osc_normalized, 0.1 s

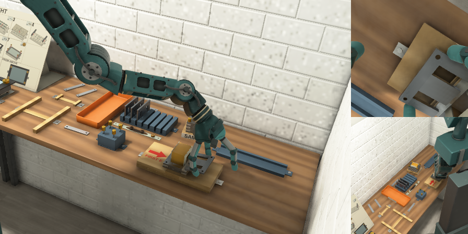R 511 -321 65, 11 -21 -97, -47 85 -24, 114, tips 0 -71 153, 53 31 153, -55 32 153. Base. Camera -199 -975 794, 55 66 -52, 80 -59 9

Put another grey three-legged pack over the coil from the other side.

[-0.003, -0.001, -0.002, -0.008, -0.003, 0.001, -0.34, 0.000, 0.000, 0.000, 0.000, 0.000, 0.000, 0.000, 0.000, 0.000, 0.000, 0.000, 0.000]
